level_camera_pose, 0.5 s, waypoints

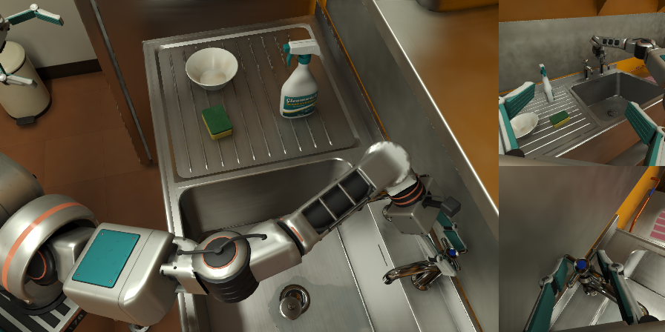R 406 842 309, 61 67 -42, -56 0 -83, 53. L -436 664 704, 96 15 -23, -27 29 -92, 144. Camera 1915, 0 85 53, 100 0 0
R602710327561567458444500417053 L391666426596515477473529408144

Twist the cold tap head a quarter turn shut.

R601710327561567457442500418066
